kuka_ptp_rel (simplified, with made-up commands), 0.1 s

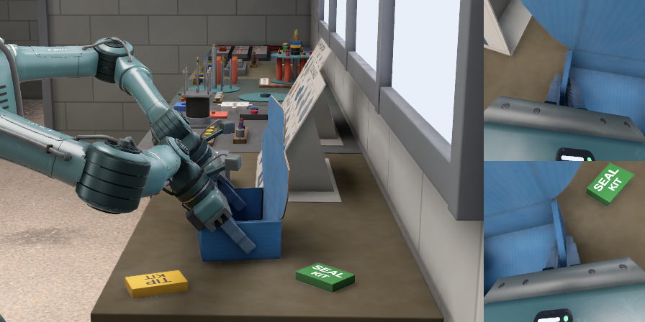R joints 72 35 -92 107 -149 77 -94, 539 -125 831, 65 -6 -76, -9 -100 1, 9. L joints 90 23 -111 98 -136 69 -98, 567 83 847, 65 7 -76, -9 -98 -17, 14. Torso joints 339. Base. Camera 254 -1442 1305, 20 95 -23, 98 -21 0

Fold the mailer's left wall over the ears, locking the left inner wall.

R: GRIP(6.6)
L: PTP_REL {A1 -0.10, A2 0.12, A3 -0.08, A4 -0.14, A5 -0.11, A6 -0.23, A7 -0.09}
L: GRIP(11.6)
